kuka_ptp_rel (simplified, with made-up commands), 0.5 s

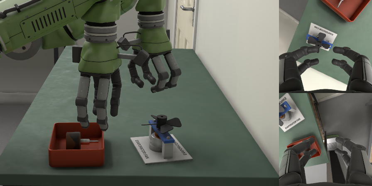R joints -30 9 81 24 120 148 -111, 506 48 997, 0 0 -100, -15 -99 0, 55, tips 18 -36 146, 18 35 146, -18 35 146, -18 -35 147. L joints 4 20 50 52 106 162 53, 606 240 995, 8 3 -100, -64 77 -3, 34, tips 18 25 130, 18 -26 131, -18 -24 131, -18 25 131. Torso joints 712. Base. Camera 614 -730 1306, -4 95 -32, 100 5 3

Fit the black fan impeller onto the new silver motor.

R: PTP_REL {A1 0.02, A2 0.05, A3 -0.07, A4 0.00, A5 0.03, A6 -0.03, A7 0.01}
R: GRIP(54.6)
L: PTP_REL {A1 0.30, A2 -3.32, A3 5.65, A4 -1.79, A5 -2.23, A6 2.38, A7 -2.55}
L: GRIP(32.9)
